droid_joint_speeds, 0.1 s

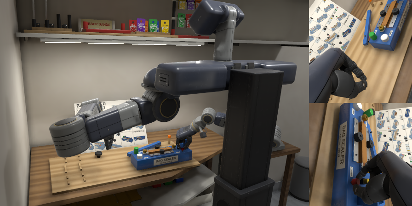R joints 84 40 -114 122 27 -60 -16, 399 -140 94, 28 -20 -94, 58 81 0, 2, tips 15 36 123, 17 60 125, 7 45 63, -10 43 56, -22 42 51. L joints 89 78 -96 112 92 -54 -25, 403 272 180, 0 0 -100, -71 70 0, 0, tips 14 -39 124, 17 -50 125, 7 -44 68, -10 -41 61, -22 -40 55. Torso joints 647. Base. Camera -609 642 657, 83 -49 -25, -50 -86 3

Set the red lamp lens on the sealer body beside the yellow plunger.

[0.02, -0.01, -0.05, -0.05, -0.02, 0.06, -0.01, 1.00, 0.000, 0.000, 0.000, 0.000, 0.000, 0.000, 0.000, 0.000, 0.000, 0.000, 0.000, 0.000, 0.000, 0.000, 0.000, 0.00, 0.00, 0.00, 0.00, 0.00, 0.00, 0.00, 1.00, 0.000, 0.000, 0.000, 0.000, 0.000, 0.000, 0.000, 0.000, 0.000, 0.000, 0.000, 0.000, 0.000, 0.000, 0.000, 0.000, 0.000, 0.000, 0.00]
